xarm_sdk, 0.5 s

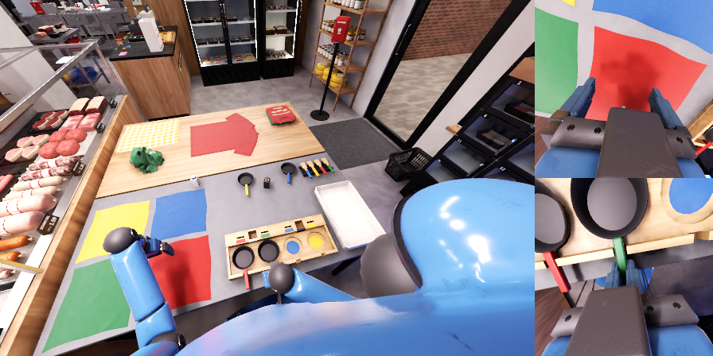R 234 -110 36, 21 -3 -98, -14 -99 0, 13. L 454 297 87, 9 0 -100, 0 -100 0, 94. Base. Camera 102 -28 820, 60 -23 -77, -36 -93 0
right.set_servo_cartesian([234.5, -109.8, 35.6, -179.8, -12.4, -8.2])
right.set_gripper_position(119)
left.set_servo_cartesian([453.6, 297.1, 86.7, -179.9, -5.0, 0.1])
left.set_gripper_position(850)
base.move(0.0, 0.0, 0.0)

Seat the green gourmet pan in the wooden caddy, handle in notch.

right.set_servo_cartesian([234.6, -110.2, 32.6, -179.6, -12.1, -8.2])
right.set_gripper_position(327)
